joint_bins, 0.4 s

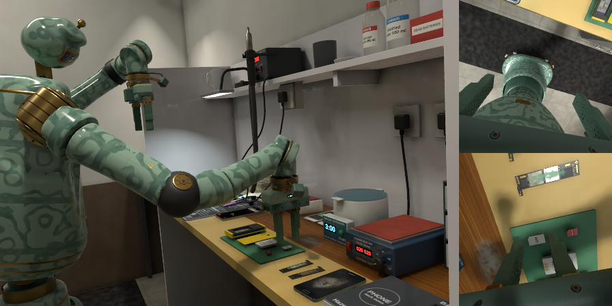R joints 56 34 -27 71 91 -129 -30, 577 -373 795, 0 1 -100, -100 6 0, 35. L joints 134 13 -89 109 -91 106 -118, 347 -6 1093, 0 0 -100, 0 -100 0, 110. Torso joints 251. Camera 49 -1081 1103, 47 88 -10, 87 -48 -8

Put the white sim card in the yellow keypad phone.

126 127 128 127 124 132 125 82 128 128 128 128 128 128 128 255 128
